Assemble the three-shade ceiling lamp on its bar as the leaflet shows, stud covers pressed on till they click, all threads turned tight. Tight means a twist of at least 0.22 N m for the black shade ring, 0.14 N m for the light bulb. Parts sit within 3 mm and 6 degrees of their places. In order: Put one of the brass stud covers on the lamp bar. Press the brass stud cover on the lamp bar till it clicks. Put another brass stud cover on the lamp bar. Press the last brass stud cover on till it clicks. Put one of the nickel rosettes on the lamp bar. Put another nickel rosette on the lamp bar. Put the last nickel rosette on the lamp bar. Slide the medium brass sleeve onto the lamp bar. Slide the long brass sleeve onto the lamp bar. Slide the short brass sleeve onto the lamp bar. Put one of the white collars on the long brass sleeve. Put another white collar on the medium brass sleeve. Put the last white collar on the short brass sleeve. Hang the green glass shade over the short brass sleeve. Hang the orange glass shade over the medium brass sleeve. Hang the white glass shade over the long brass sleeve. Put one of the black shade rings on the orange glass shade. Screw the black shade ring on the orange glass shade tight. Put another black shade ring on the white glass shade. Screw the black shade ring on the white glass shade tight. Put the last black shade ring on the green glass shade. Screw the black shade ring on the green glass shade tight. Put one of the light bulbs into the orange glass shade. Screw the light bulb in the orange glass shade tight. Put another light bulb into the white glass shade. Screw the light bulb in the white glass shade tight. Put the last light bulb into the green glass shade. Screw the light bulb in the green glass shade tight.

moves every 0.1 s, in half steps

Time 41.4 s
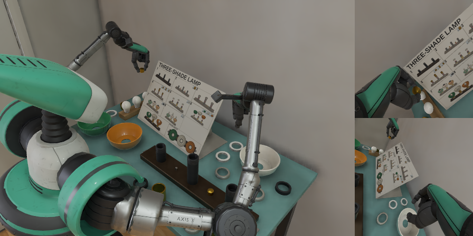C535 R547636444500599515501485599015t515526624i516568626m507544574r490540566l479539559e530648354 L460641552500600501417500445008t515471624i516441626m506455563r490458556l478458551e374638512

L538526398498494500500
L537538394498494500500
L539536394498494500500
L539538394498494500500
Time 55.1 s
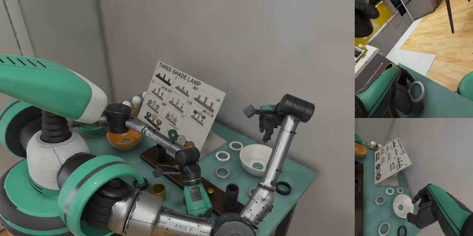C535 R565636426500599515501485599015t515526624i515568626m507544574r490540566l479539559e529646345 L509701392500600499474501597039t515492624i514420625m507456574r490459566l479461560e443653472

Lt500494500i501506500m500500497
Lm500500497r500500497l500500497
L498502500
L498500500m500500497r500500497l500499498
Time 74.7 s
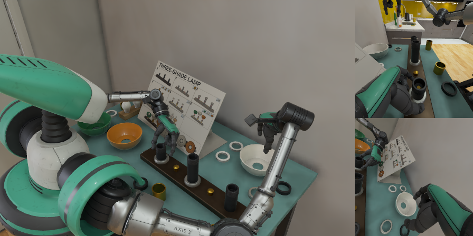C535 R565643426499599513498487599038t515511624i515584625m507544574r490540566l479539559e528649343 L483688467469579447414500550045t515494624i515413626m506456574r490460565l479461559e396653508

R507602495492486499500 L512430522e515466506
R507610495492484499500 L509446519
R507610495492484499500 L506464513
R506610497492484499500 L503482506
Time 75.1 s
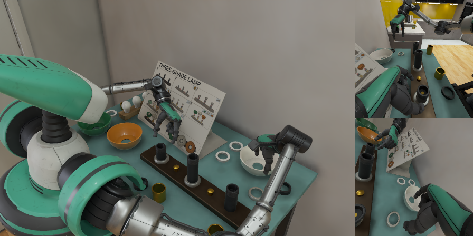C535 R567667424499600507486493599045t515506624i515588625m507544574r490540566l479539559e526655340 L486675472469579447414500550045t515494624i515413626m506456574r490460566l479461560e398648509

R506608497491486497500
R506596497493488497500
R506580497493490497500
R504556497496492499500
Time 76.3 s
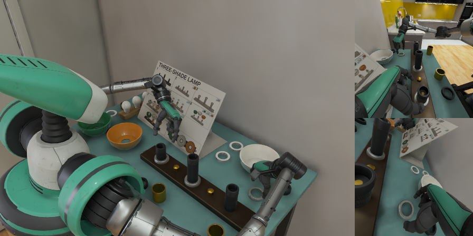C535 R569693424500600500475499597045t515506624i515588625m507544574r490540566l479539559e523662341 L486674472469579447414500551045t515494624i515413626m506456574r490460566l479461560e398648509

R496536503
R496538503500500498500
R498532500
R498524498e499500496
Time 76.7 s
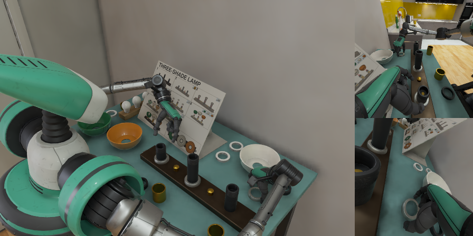C535 R568700424500600500475500597045t515506624i515588625m507544574r490540566l479539559e522665341 L486674472469579447414500551045t515494624i515413626m506456574r490460566l479461560e398648509

R500512500
hold
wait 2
R500506498t500505500i500497500
R500504498t500507500i500494500
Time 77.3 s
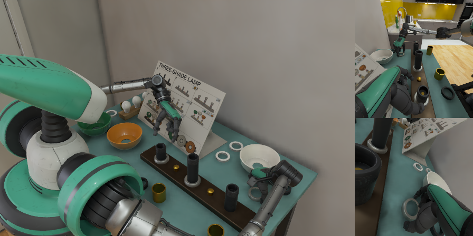C535 R568700424501600501475499597044t514507624i515587625m507544574r490540566l479539559e522664340 L486674472469579447414500551045t515494624i515413626m506456574r490460566l479461560e398648509

hold
Rt501506500
Ri500495500
Ri500495500
Rt500504500i500495500
Rt501502500i501497500
Rt501505500i501495500m500500497r500501498l500501498
Rr500500497l500500497
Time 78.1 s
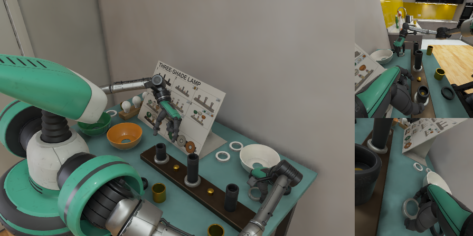C535 R568700424501600501475500597037t515511624i515583625m507544573r490540566l479539559e522664340 L486674472469579447414500551045t515494624i515413626m506456574r490460566l479461560e398648509

Rt500506500i501494500m500500497
Rm500500497r500500497l500500498
R500504500
R500502500m500500497r500501498l500501498
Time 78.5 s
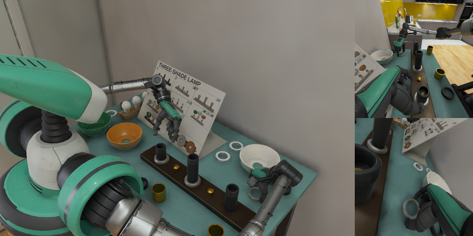C535 R568700424501600501475500597036t515512624i515582625m507544569r490540562l478539556e522664340 L486674472469579447414500551045t515494624i515413626m506456574r490460566l479461560e398648509

R500500500
R500496498
R500492498i500494500r499501499
R500488500
R500484500
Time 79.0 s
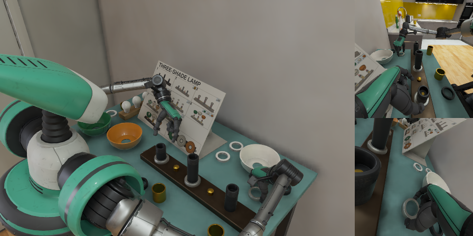C535 R568699424500600500475500597036t515512624i515582625m507544567r490542560l478540554e522664340 L486674472469579447414500551045t515494624i515413626m506456574r490460566l479461560e398648509

R500484500
R500488500
hold
R498498500
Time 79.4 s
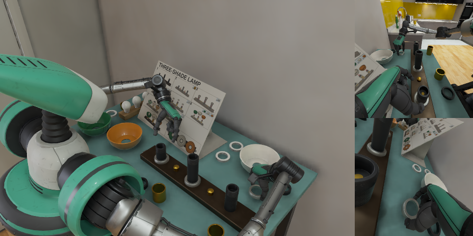C535 R568697424500600500475500597036t515512624i515582625m507544567r490542560l478540554e523663340 L486674472469579447414500551045t515494624i515413626m506456574r490460566l479461560e398648509

hold
R500498500
R500496498
R495490497500498500500
R491480493500494500500
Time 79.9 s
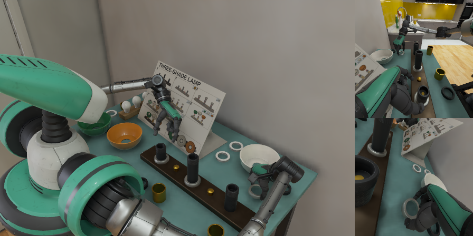C535 R568696424500600500475500597036t515512624i515582625m507544567r490542560l478540554e523663340 L486674472469579447414500551045t515494624i515413626m506456574r490460566l479461560e398648509

R484462488500490502500
R477444484500488502500
R470426479500484500500
R463414474500478500500
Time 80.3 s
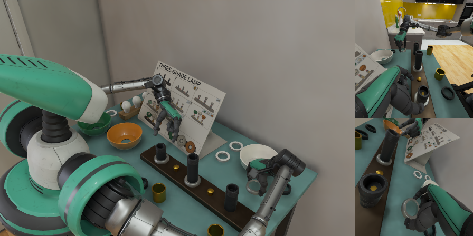C535 R564686421500600500466500594036t515512624i515582625m507544567r490542560l478540554e523660338 L486674472469579447414500551045t515494624i515413626m506456574r490460566l479461560e398648509

R454410467500472500500
R447414460500468502500
R442430457498466502500
R442448455498464502500
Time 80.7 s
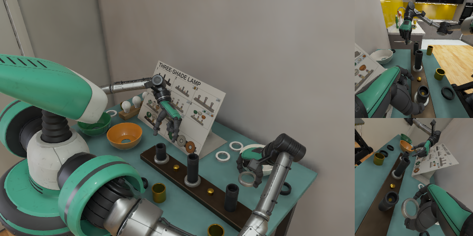C535 R553669413500600501448500585036t515512624i515582625m507544567r490542560l478540554e523654334 L486674472469579447414500551045t515494624i515413626m506456574r490460566l479461560e398648509

R444468459498468502500
R452482465498472502500e491482471
R465494473500480502500
R477500482500486502500
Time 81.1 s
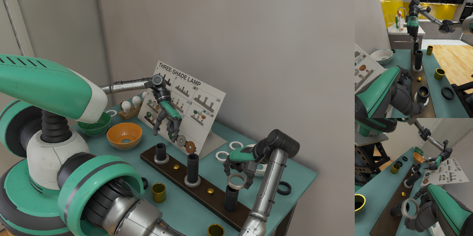C535 R544665406500600500432500573036t515512624i515582625m507544567r490542560l478540554e522651328 L486674472469579447414500551045t515494624i515413626m506456574r490460566l479461560e398648509

hold
R496500499
hold
hold
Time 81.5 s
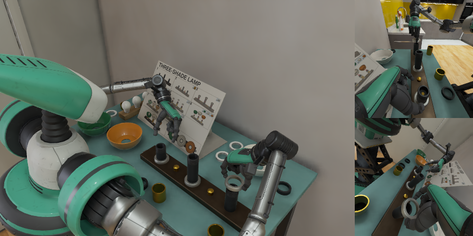C535 R542665405499600500430499571036t515512624i515582625m507544567r490542560l478540554e521650327 L486674472469579447414500551045t515494624i515413626m506456574r490460566l479461560e398648509

R498510500
R496520501
R496526503
R496526503
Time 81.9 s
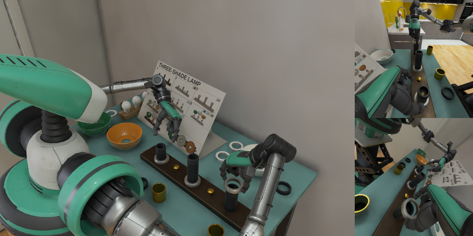C535 R542669405499600500430500571036t515512624i515582625m507544567r490542560l478540554e521651326 L486674472469579447414500551045t515494624i515413626m506456574r490460566l479461560e398648509

R498526502498498500500
R500524500496498503500
R502518502489500510500
R503512504483500519500
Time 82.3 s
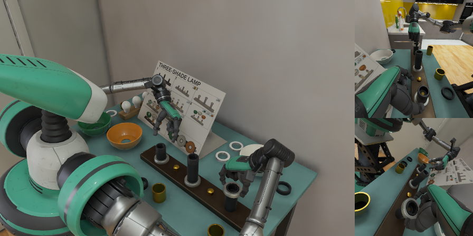C535 R542674406496600497430500571036t515512624i515582625m507544567r490542560l478540554e521653327 L486674472469579447414500551045t515494624i515413626m506456574r490460566l479461560e398648509

R503510508476500524500
R505508507472500527500e521506555
R505508505470500527500e522488549
R505508503470500527500e522482549
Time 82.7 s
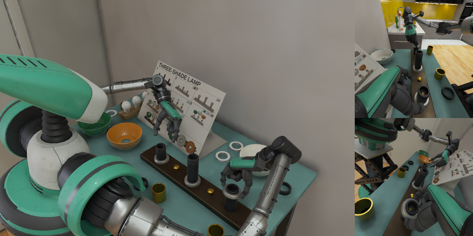C535 R542675406478595479430499571036t515512624i515582625m507544567r490542560l478540554e525654338 L486674472469579447414500551045t515494624i515413626m506456574r490460566l479461560e399648509

R503508506472500527500e518484548
R503510506472500527500i501494500e517472544
R505518503476500524500t501504500i501494500e516466536
R504530501479500520500t500505500e513470528
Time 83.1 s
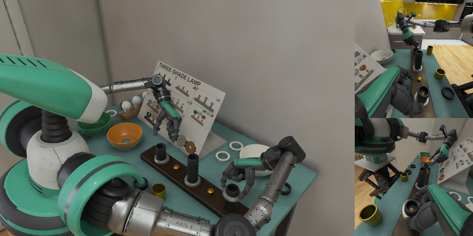C535 R542677407461583462430499571033t515514624i515580626m507544567r490542560l478540554e529649347 L486674472469579447414500550045t515494624i515413626m506456574r490460566l479461560e398648509

R502548500488500512500e505492517
R500562498495500505500e499510508
R500564498e497518505
R500556498e496516503
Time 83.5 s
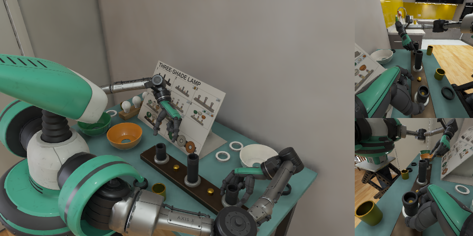C535 R542688407456579457430499571032t515515625i515581626m507544567r490542560l478540554e529650350 L486674472469579447414500551045t515494624i515413626m506456574r490460566l479461560e398648509

R500538498
R500524498
R500512498
hold
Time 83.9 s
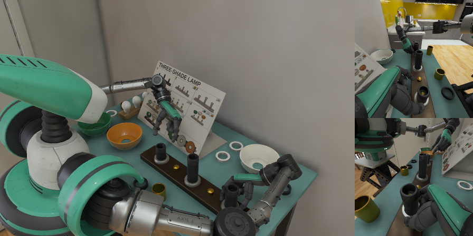C535 R542693406456579457430500571033t517514625i515581626m507544567r490542560l478540554e529651350 L486674472469579447414500551045t515494624i515413626m506456574r490460566l479461560e398648509

hold
Rt497503500i500495500
Rt499501500i500498500
R498500498t500499500i500501500
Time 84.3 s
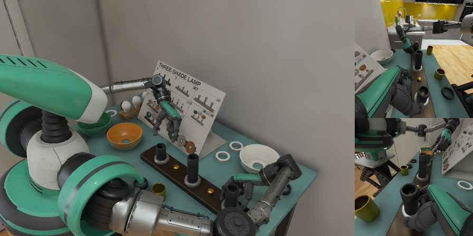C535 R542694406456579457430500571034t517514625i515582626m507544567r490542560l478540554e529651350 L486674472469579447414500551045t515494624i515413626m506456574r490460566l479461560e398648509

R498498498t500499500i500501500
Rt500498500i500502500
R500498500t500498500i500502500
Rt499493500i500505500m500500501r500500501l500500501
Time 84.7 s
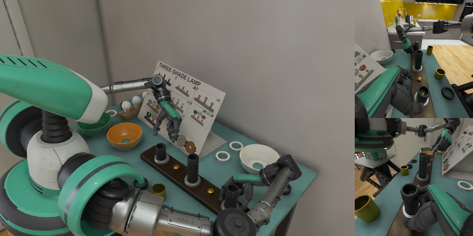C535 R542694406456579457430500571038t517511625i515584626m507544567r490542560l478540554e529651350 L486674472469579447414500551045t515494624i515413626m506456574r490460566l479461560e399648509

Ri500503500m500500504r500500502l500499502
Rt498496500m500500505l501499503
R500496500m500500505r500500502l501499503
R503488504r500500502
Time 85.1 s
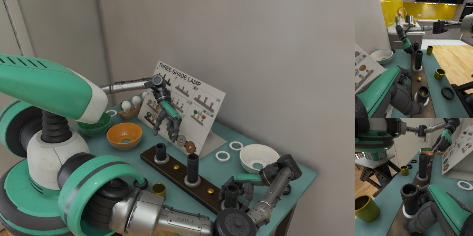C535 R542693406456579457430500571044t515506625i515587626m507544573r490542563l479539558e529651350 L486674472469579447414500551045t515494624i515413626m506456574r490460566l479461560e398648509

R507476507r500500502l500500502
R512456512r500500502
R515440516m500500501e508474523
R517432519r500499501e511454527
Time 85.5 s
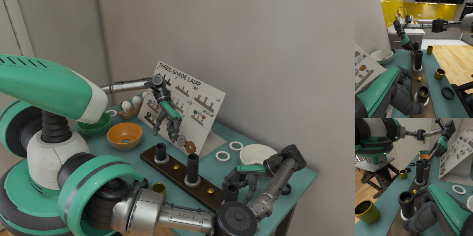C535 R545684409456579457430499571044t515506625i515587626m507544574r490541565l478539559e530649353 L486674472469579447414500551045t515494624i515413626m506456574r490460566l479461560e398648509

R519434519e511440527
R515448516r500499501e508446523
R510464511e505462517
R505482503e501480508
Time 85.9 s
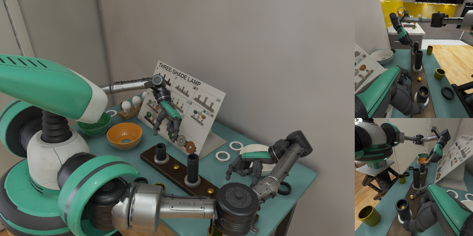C535 R548674412456579457430499571044t515506625i515587626m507544574r490540566l478539559e532638358 L486674472469579447414500551045t515494624i515413626m506456574r490460566l479461560e398648509

hold
hold
hold
Rt500499500i501502500
Rt500495500i502506500m499501511
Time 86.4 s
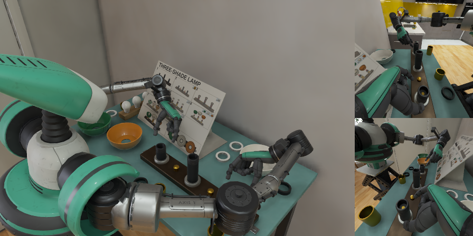C535 R548674412456579457430499571044t515506625i515587626m507544574r490540566l478539559e532638358 L486674472469579447414500550045t515494624i515413626m506456574r490460566l479461560e398648509

Rt500489500i505512500m498509532
Rt500485499i506512500m499538547
Rt500487498i507512498m501559537
Rm502546517
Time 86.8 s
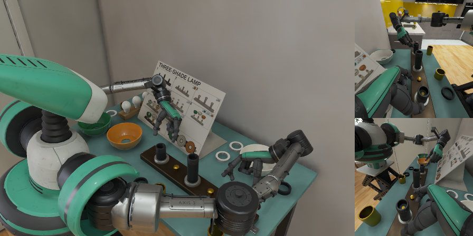C535 R548674412456579457430499571091t515490624i523603625m505588625r490540566l478539559e532638358 L486674472469579447414500551045t515494624i515413626m506456574r490460566l479461560e398648509

Rm501528502
Rm500511500
hold
hold
hold
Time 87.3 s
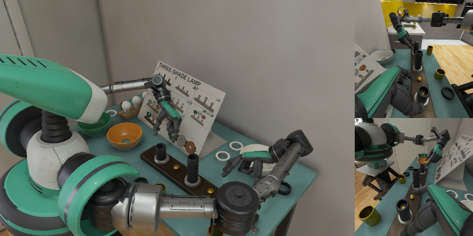C535 R548674412456579457430499571096t515488623i524601626m506606626r490540566l478539559e532638358 L486674472469579447414500551045t515494624i515413626m506456574r490460566l479461560e398648509

R488490502502496498500t500508502i500500499m500498500
R474478502505492495500t500513502i500494500m500492500
R448462507511484490500t500516501i500492500m500489500
R426452508516476487500t500511500m500489500
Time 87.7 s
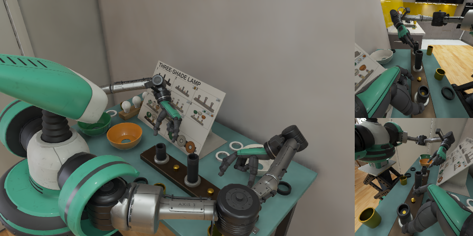C535 R543671412461582457426500567081t515500625i523595626m506599626r490540566l478539559e531636354 L486674472469579447414500551045t515494624i515413626m506456574r490460566l479461560e398648509

R405452512522470484500t500503500i500492499m500489500
R392464512524466484500t500503500i500498500m500495500
R385484513528462485500i500498500m500495500e495490468
R385504513528462487500t500501500i500501500m500500499e496494476
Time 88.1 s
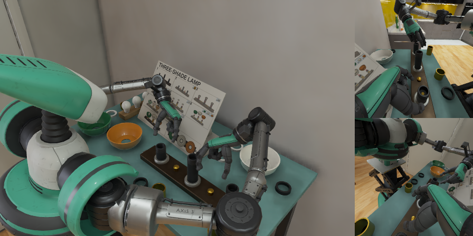C535 R523664415482592465412501547069t515506625i523590626m506589626r490540566l478539559e530634347 L486674472469579447414500551045t515494624i515413626m506456574r490460566l479461560e398648509

R385524513531462489500t500504500i500498500m500498500r500500498l501501499e497502480
R388540510531464493500t500501500m500498500r501500500l501500501e498512486
R392550510530464495500t500498499i500502499m501500500r500500501e498514490
R396558509528466495500t500503500i500499500m500497500r500500501l500499500
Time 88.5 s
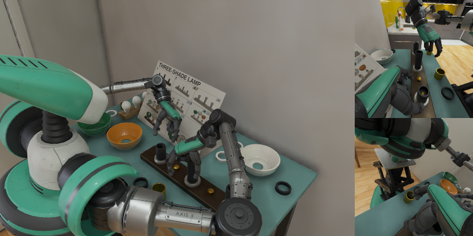C535 R501671419496598481403500523066t515507625i523589626m506587625r490540566l479539560e530635344 L486674472469579447414500551045t515494624i515413626m506456574r490460566l479461560e399648509

R404558510528468497500t500499500i500500499m500499500l499500500
R416556508526472500500t500502500i500499500l500501500
R438544506518480501500t500499500i500498500l500501500
R460530505512488500500t500499500l501500500
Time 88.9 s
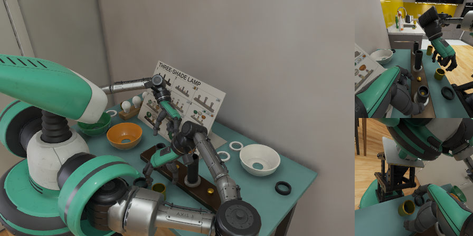C535 R484682421500600497400500503064t515508624i523588625m506586625r490540566l479539560e530639346 L486674472469579447414500551045t515494624i515413626m506456574r490460566l479461560e398648509

R480514503506494501500
hold
hold
hold
R500512500502500500500
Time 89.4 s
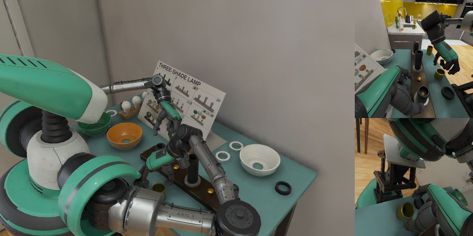C535 R482684422500600500400500501064t515507625i523587625m506586625r490540566l479539560e530640346 L486674472469579447414500551045t515494624i515413626m506456574r490460566l479461560e398648509

R498524502
R498536502
R499538504
R500534502
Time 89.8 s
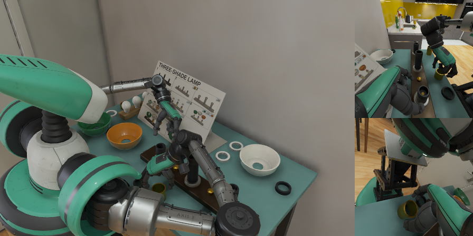C535 R482690422500600500400500501064t515507625i523587625m506586625r490540566l479539560e530642347 L486674472469579447414500551045t515494624i515413626m506456574r490460566l479461560e398648509

R500522500
R500510500
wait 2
Rt500502500i500498500m500497500
Rt500504500i500495500m500495500
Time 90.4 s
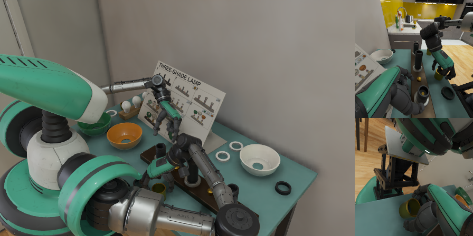C535 R482693422500600500400500501064t515507625i523586625m506586625r490540566l479539560e530644347 L486674472469579447414500551045t515494624i515413626m506456574r490460566l479461560e398648509

Rt500504500m500495500
Rt500504500i500495500m500495500
Rt500504500i500495500m500495500
Rt500504500i500495500m500495500
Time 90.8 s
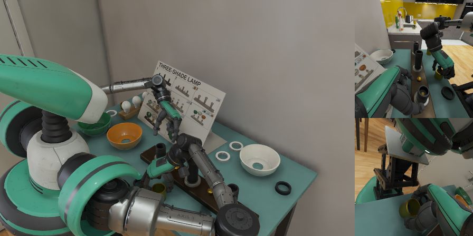C535 R482693422500600500400500501052t515512625i523580625m506579625r490540566l479539560e530644347 L486674472469579447414500551045t515494624i515413626m506456574r490460566l479461560e398648509

Rt500504500i500495500m500495500
Rt500504500i500495500m500495500
Rt500504500i500495500m500495500
Rt500499500i500498500m500500499
Rt500507499i500498499m500497499r500500499
